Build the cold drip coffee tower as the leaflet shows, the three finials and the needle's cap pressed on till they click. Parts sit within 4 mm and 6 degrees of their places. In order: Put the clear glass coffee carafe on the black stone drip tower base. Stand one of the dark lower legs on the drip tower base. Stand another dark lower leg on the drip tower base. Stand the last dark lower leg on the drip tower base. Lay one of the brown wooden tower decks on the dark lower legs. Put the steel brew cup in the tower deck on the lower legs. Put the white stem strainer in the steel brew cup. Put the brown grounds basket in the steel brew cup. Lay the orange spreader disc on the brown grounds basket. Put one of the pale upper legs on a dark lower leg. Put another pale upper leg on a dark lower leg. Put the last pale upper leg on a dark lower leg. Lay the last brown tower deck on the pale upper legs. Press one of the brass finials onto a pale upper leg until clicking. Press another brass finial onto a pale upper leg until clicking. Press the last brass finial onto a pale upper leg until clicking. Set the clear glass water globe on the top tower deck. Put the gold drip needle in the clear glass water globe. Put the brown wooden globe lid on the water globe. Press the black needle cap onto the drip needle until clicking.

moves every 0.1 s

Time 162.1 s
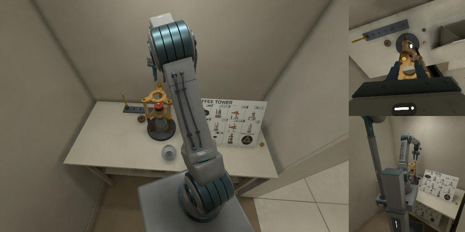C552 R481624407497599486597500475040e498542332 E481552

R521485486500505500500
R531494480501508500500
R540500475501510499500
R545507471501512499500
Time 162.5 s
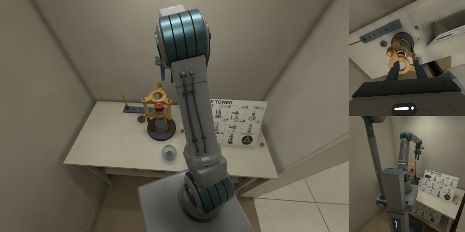C552 R491620400495599487594500466040e504535323 E481552

R546512472501513499500
R546515472501513500500
R548516473501514499500
R548517474501515499500
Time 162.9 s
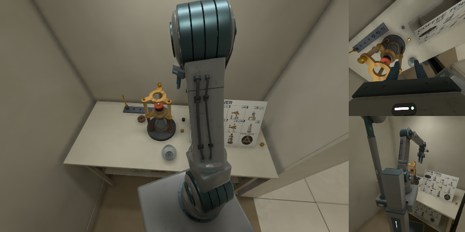C552 R510625389494599490586500450040e512529314 E481552

R547519475501515499500
R547520476501515499500
R548520477500515499500
R548520478500516499500
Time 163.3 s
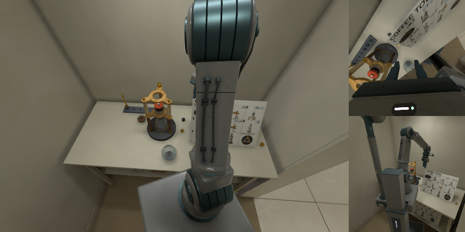C552 R532633377493599493571500430040e517526311 E481552

R548522479501516498500
R548523480501516498500
R549523481501516498500
R550523482501516498500
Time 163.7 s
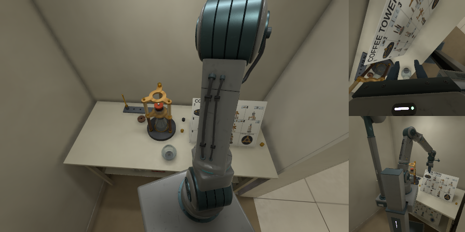C552 R553642369494600496553500415040e523527313 E481552

R549523483501516498500
R549523484501516498500
R550524485500516499500
R551525487500516499500
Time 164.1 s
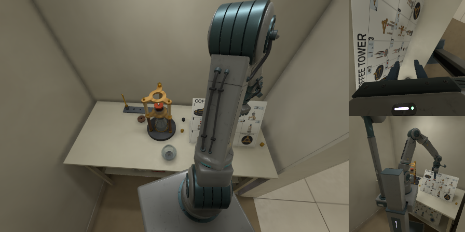C552 R573651362495600498532500405040e530531321 E481552

R551525488500515498500
R550525489501515498500
R549526489501514498500
R550527490500514498500
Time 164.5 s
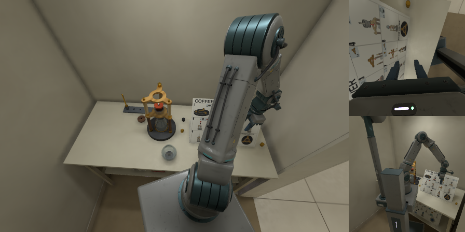C552 R594662357496600499511500401040e543539330 E481552

R549528492500514498500
R548530494500513498500
R548531496500512498500
R547533498500512498500
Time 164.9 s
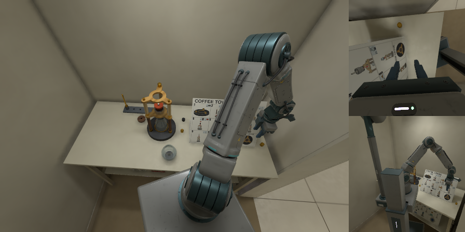C552 R612672354498600499494499400040e557552338 E481552

R545535501500511499500
R541538505501507499500
R538540508
R533537508
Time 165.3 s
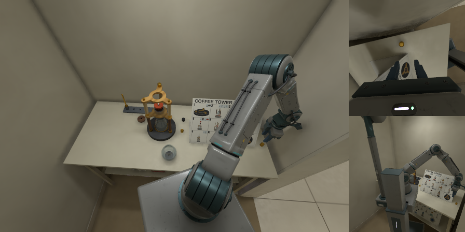C552 R632689355499600499481499402040e572568343 E481552

R526533507
R517527505
R509521503e507519505
R504511502e502510504
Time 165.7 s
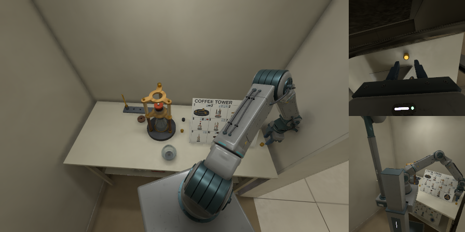C552 R640700357499600500481499402040e579581344 E481552

R501504501e499502502
Re499498500
R500501500
R500503500
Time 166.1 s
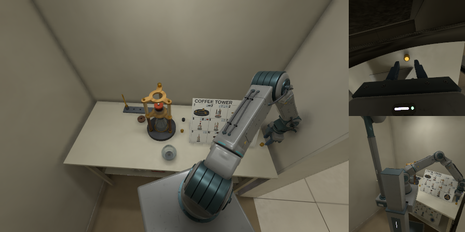C552 R641701358500600500481500402040e579582345 E481552

R499511500499500500500
R499520500
R499526500
R500525500
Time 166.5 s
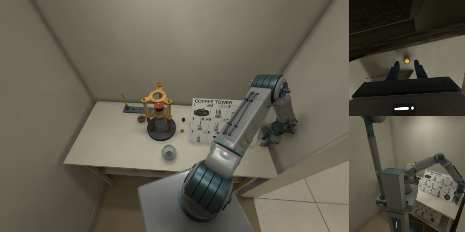C552 R640708358500600499481499402040e580587346 E481552

R500520500
R500515500
R500509500
hold
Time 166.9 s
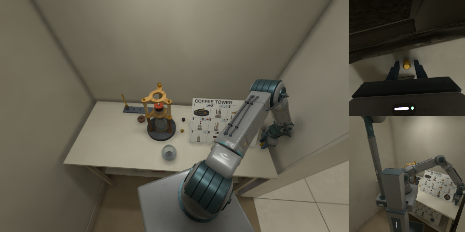C552 R640714357500600499481499402040e582592346 E481552

hold
hold
R500501500500500500460
hold
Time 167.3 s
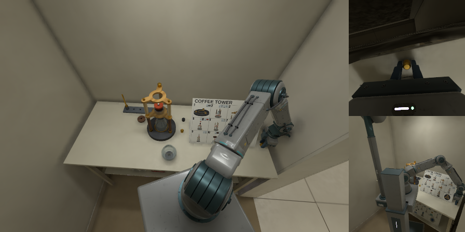C552 R640714358500600499481499402021e582592346 E481552

hold
hold
R500494500
R499482500500498499500
R497467501500495499500
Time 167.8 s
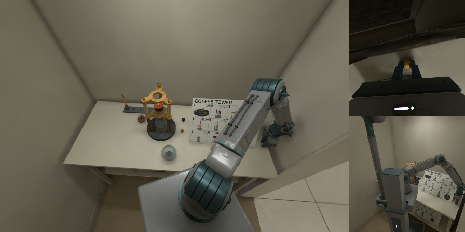C552 R640711357500600499482499402021e581589346 E481552

R494455501500491500500
R490449501500489501500
R485447501500488501500
R478448503500487500500
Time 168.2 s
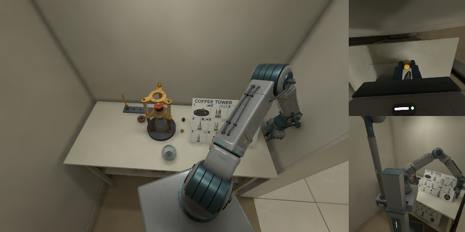C552 R636691358500600500497500400021e574572343 E481552

R472451504499486500500
R466455505499485500500
R461459505499484501500
R457463505500484501500
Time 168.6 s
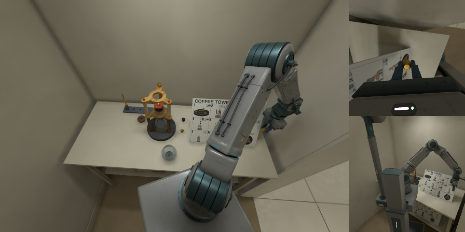C552 R623671360501600499518499402021e561554338 E481552

R454466505500484501500
R452469506500484500500
R450471506499483500500
R449473506499483500500
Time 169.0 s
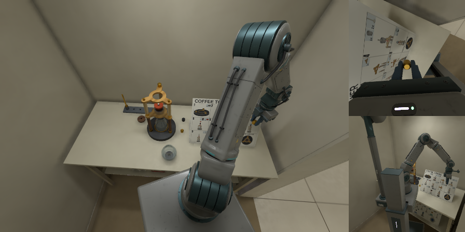C552 R603657362501600500541499409021e546540330 E481552

R449474505500483501500
R448476505500483501500
R447478505500483501500
R446480505500482500500
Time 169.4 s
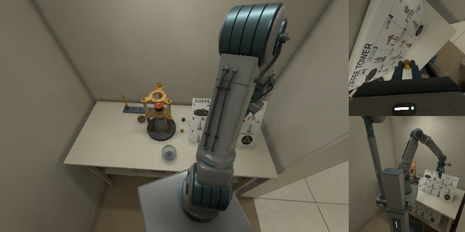C552 R582647365501600500562500422021e533531319 E481552

R446482504500482500500
R446483503500483500500
R445485504499483501500
R444486504499483501500
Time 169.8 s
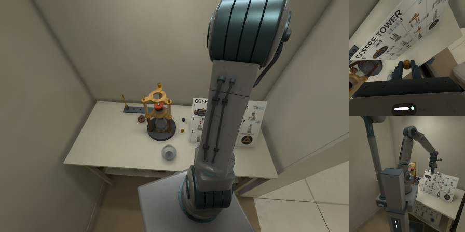C552 R559639366501600500580499440021e525525307 E481552

R444487504500483500500
R444487504500483500500
R443488504500483501500
R443490505500484501500
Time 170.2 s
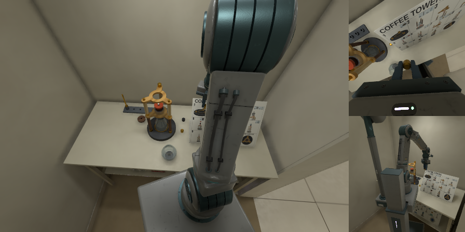C552 R535633368501600500592499461021e521522299 E481552

R443491505500484500500
R443492505500485500500
R443493506500485501500
R444494507500485501500
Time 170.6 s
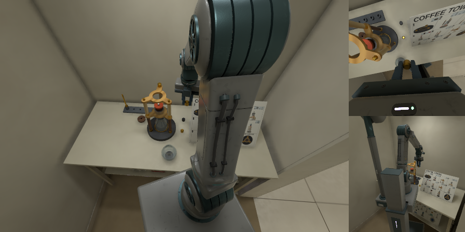C552 R512630370501600500599499483021e517522298 E481552

R444494508500486501500
R443495509500487500500
R443496512500488500500
R444496514500490500500
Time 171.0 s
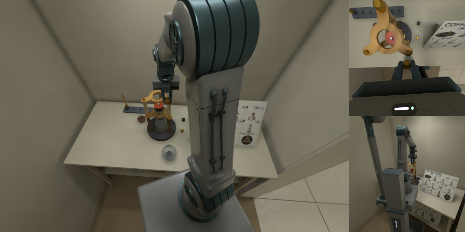C552 R488627374501600500600499502021e510524302 E481552

R445497515500493501500
R449499514500496501500
R455502513
R466505511
